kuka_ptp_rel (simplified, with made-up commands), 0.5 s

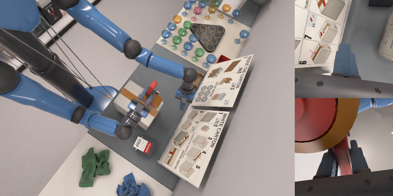R joints 0 22 101 96 -73 -53, 580 -3 514, 19 95 24, -98 17 11, 26. L joints -6 61 38 25 -82 86, 783 45 318, 24 -45 -86, -94 10 -31, 0. Torso joints 757. Base. Camera 609 -248 1105, -5 32 -94, 93 36 7

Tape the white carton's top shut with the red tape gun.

R: PTP_REL {A1 -0.22, A2 -3.22, A3 2.13, A4 1.49, A5 2.44, A6 18.63}
R: GRIP(0.0)
L: PTP_REL {A1 0.09, A2 -2.51, A3 4.02, A4 2.51, A5 -0.81, A6 -7.95}
